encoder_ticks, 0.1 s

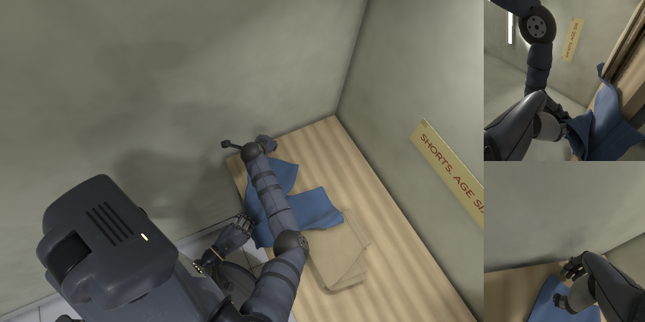R joints 48 -7 -65 63 13 -66 48, 586 133 841, 0 0 -100, 96 27 0, 37, tips 15 20 124, 21 73 125, 4 73 125, -12 73 122, -27 76 110. L joints -13 19 -66 108 -99 -61 69, 342 2 870, 84 17 -51, -53 43 -73, 0, tips 16 -39 125, 21 -52 126, 2 -47 125, -12 -47 122, -27 -49 110. Torso joints 753. Base. Camera 137 -238 1916, 32 34 -89, 60 -79 -9
2590,1971,1313,2760,2193,1301,2593,37,15,20,124,21,73,125,4,73,125,-12,73,122,-27,76,110,1903,2260,1297,3279,927,1359,2829,0,16,-39,125,21,-52,126,2,-47,125,-12,-47,122,-27,-49,110,753,0,0,2048

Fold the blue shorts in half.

2592,1971,1300,2749,2198,1314,2602,38,15,21,124,21,73,125,4,74,125,-12,73,122,-27,76,110,1903,2260,1297,3279,927,1359,2829,0,20,-76,106,19,-29,115,5,-37,120,-12,-48,122,-27,-49,110,754,0,0,2048
